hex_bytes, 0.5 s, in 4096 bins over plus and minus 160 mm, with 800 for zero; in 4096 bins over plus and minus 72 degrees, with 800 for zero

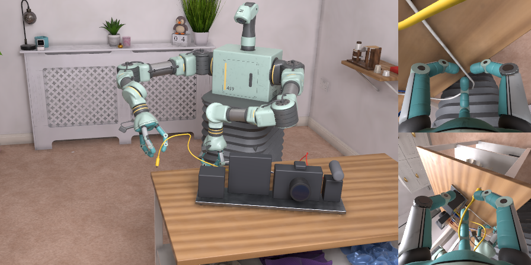R -148 714 1633, 37 76 -53, 26 46 85, 40, tips 0 -28 147, 24 15 146, -24 14 146. L 79 854 1789, 0 100 0, -100 0 0, 24, tips 0 20 133, 17 -10 133, -17 -10 133. Base. Camera 854, 1 36 93, 100 -2 0

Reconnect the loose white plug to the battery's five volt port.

800800800800800800B73800800800800800800800800800803803803800800800E7A8007B77F97CB8297F783481B7FA800800800
